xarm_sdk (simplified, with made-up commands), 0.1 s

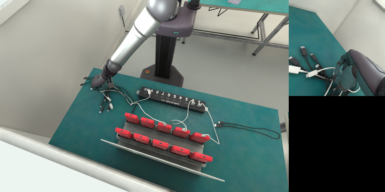R 558 -282 34, 6 -7 -100, 43 -90 9, 0, tips 18 39 105, 20 49 107, 7 45 63, -10 43 56, -22 42 51. Base. Camera 865 135 754, -42 -18 -89, -29 96 -6
arm.set_servo_cartesian([558.0, -282.4, 33.6, 174.9, -1.1, 25.8])
arm.set_gripper_position(0)
arm.move_thumb(17.5, 39.0, 105.3)
arm.move_index(19.6, 48.9, 106.7)
arm.move_middle(6.7, 44.7, 62.9)
arm.move_ring(-10.1, 43.4, 55.7)
arm.move_little(-22.0, 42.1, 50.9)
base.move(0.0, 0.0, 0.0)

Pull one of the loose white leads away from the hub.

arm.set_servo_cartesian([557.4, -292.6, 37.1, 174.9, -1.0, 12.9])
arm.move_thumb(18.7, 47.6, 101.1)
arm.move_index(21.5, 41.5, 101.8)
arm.move_middle(6.6, 44.2, 63.2)
arm.move_ring(-10.4, 43.0, 55.7)
arm.move_little(-21.4, 41.5, 50.6)
base.move(0.1, 0.2, 0.0)
